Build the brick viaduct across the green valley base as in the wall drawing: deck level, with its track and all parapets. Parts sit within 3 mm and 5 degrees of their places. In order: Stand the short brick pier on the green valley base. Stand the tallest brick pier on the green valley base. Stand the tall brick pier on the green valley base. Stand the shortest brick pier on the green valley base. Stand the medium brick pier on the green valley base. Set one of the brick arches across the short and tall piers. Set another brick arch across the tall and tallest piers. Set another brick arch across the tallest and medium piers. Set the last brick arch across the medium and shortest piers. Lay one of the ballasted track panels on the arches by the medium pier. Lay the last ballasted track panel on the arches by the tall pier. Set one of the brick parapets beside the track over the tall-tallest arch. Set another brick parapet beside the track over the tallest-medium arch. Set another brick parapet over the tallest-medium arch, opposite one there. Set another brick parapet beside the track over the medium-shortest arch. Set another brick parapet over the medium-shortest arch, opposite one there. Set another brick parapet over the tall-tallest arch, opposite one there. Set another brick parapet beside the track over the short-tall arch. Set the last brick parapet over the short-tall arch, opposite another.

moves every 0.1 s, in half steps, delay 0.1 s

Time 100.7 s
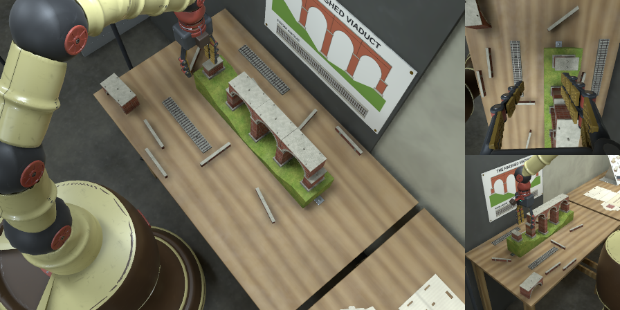C568 R466769432501600500576499564071e425636359

R407538514
R407538511501498501500
R408536508
R405534505501498501500
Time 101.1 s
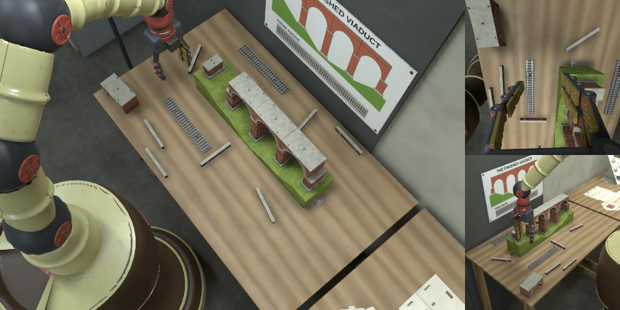C568 R446778436501600500575499566071e418638363

R404534501
R404532501501498501500
R404532498
R404532495501498501500
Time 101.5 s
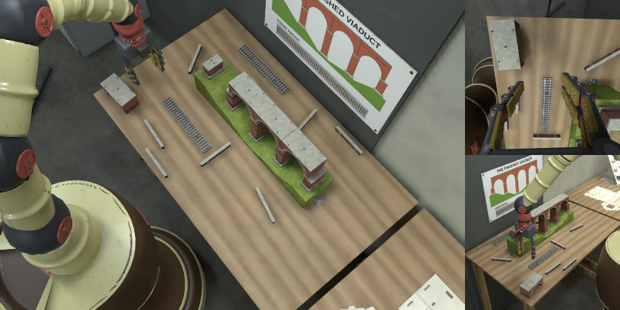C568 R425786437501600500574499567071e409640367

R405530494
R411528494501498504500
R428526492
R451520493501498501500
